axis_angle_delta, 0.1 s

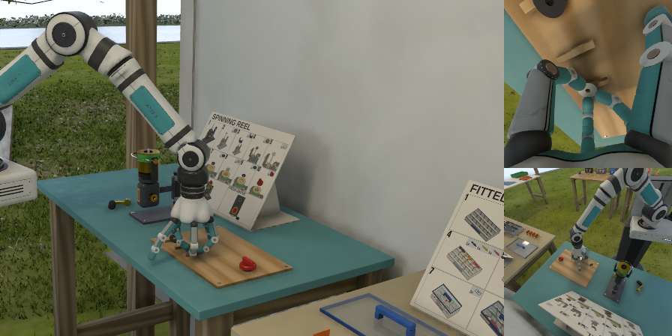R 383 -454 10, 0 0 -100, -1 -100 0, 21, tips 0 -19 132, 100 -33 139, 11 15 133, -11 15 133, -100 -32 139. Camera -685 -1595 655, 72 64 -26, 67 -74 4

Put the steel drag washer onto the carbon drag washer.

position: 0.0 0.1 2.2; rotation: -0.92 -0.40 -0.05 0.1; gripper: 0.6; thumb: 0.0 0.2 -0.1; index: -0.3 0.1 0.2; middle: 0.0 -0.1 -0.1; ring: 0.1 -0.3 -0.2; little: 0.2 0.1 0.2
